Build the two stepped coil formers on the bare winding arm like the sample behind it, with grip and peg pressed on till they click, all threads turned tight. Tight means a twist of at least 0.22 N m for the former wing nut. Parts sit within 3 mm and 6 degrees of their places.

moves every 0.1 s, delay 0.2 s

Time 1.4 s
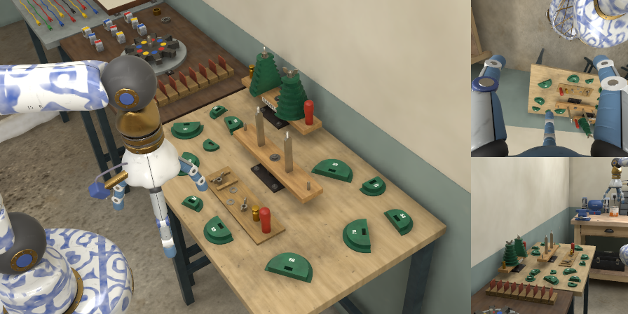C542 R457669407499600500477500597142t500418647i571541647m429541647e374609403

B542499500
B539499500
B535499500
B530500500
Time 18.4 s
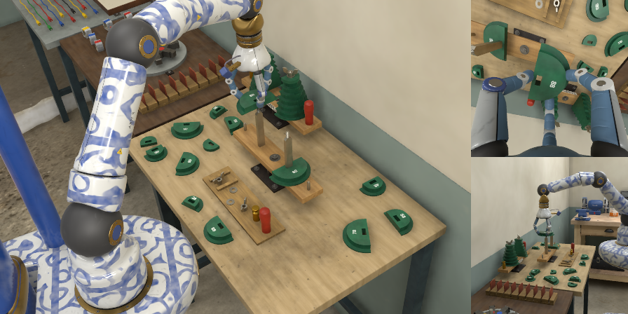C542 R492709537500600499467501594055t500465646i531518646m470518646e441631476

R500528500e500508508
R500532500e500509509
R500534500500499500500e502509509
R500533499i478483490m522484490e503509508
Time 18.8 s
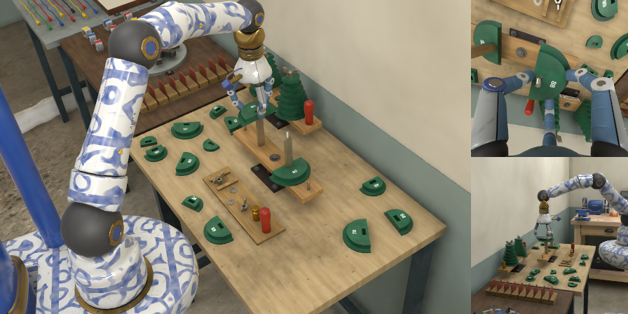C542 R492719537500600499467501594055t500465646i531518646m470518646e441633478

R500531499500500500500
R500523499
R500514499t500515495i483487493m517488493
R500507499t500505499i494496499m506496499
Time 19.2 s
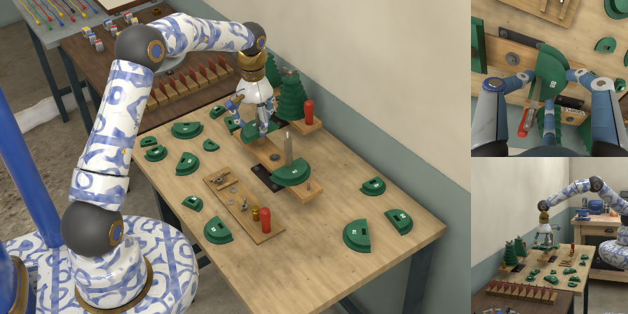C542 R492733537500600499466501594055t500465646i531518646m470517646e443638481

Rt500499500i501500500m499500500
Rt500499500i501501500m499501500
Rt500498500i501500500m499500500
Rt500498500i501500500m498500500
Rt500495500i504502500m495502500
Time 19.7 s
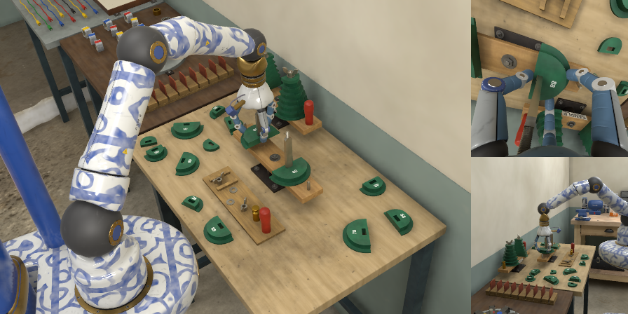C542 R492736537500600499466501594059t500463647i533519647m468519647e443639482

Ri505502500m495502500
Ri503502500
hold
hold
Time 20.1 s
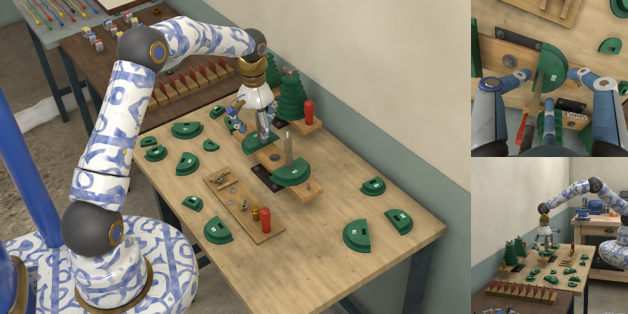C542 R492736537500600499466501594068t500458646i537521647m464521647e443639482

hold
R500490500
R500477500
R500462500
R500450500
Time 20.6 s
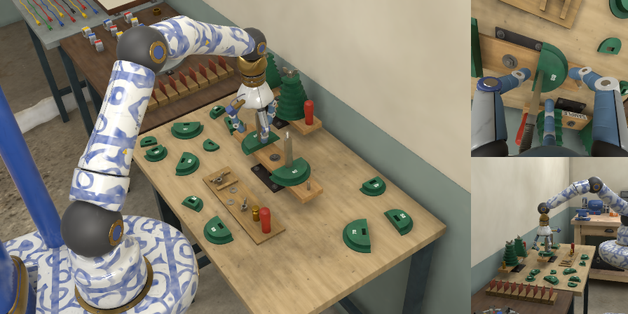C542 R492734537500600499466501594070t500458646i537521647m463521647e443638482

R500442500
R502442497500499500500
R513453484500494500500
R524468469500488501500i499500500m501500500e506488483
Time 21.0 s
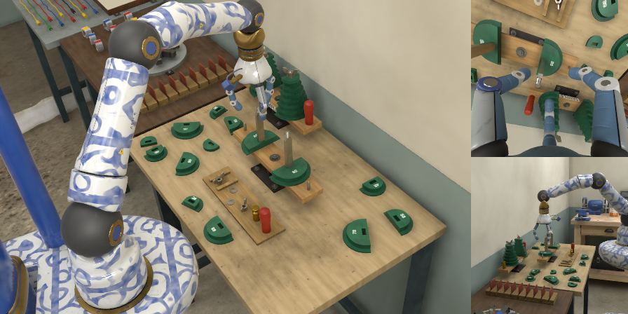C542 R492710537500600499466501594070t500458646i537521647m463521647e441631475

R534482458500484501500e509488480
R537494454499482500500
R538503453499481499500
R537509453500481500500
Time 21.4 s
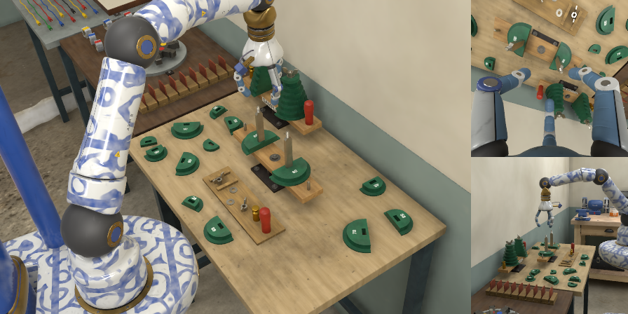C542 R500699525499600500452500588069t500458646i537522647m463521647e443627469

R535519455500483500500
R533529459500484499500
R530536462500485499500
R528538463500486499500
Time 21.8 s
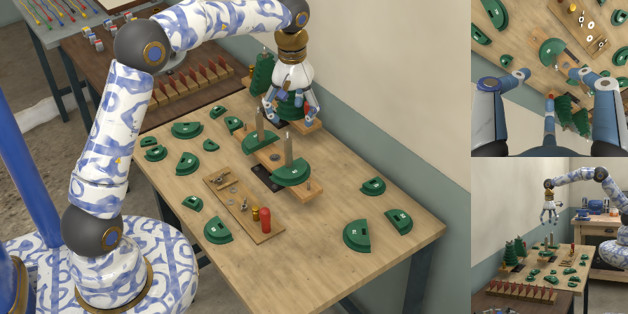C542 R516703504499600500430500571069t500458646i537522647m463521647e450624460

R528540464500486499500
R529540464499486499500e524514497
R528540464499486500500e525516496
R527540465500486500500e528517493
